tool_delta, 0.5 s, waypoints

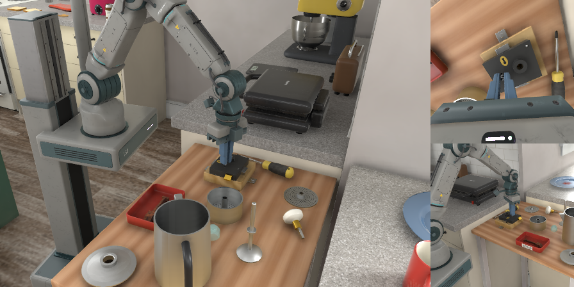R 46 575 933, 0 100 0, 74 0 68, 8. Base. Camera 1493, 1 49 87, 100 -3 0

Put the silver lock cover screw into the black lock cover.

R499499504499501500492 B500500500
